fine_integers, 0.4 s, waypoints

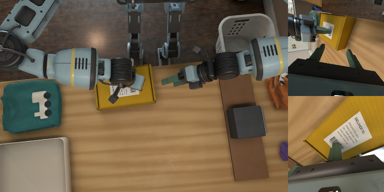R 378 -109 85, 0 13 -99, -32 -94 -13, 0. L 384 35 144, 10 -76 -64, -7 64 -77, 70. Base. Camera 552 -72 942, -15 1 -99, 2 100 0
37785,-10865,8484,-29699,4882,284,0,38364,3462,14374,-1599,27876,-12987,6969,0,0,0

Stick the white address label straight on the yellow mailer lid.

37760,-14880,12144,-29717,4893,415,1577,38443,3448,14375,-1601,27880,-12988,6969,5,-4,0
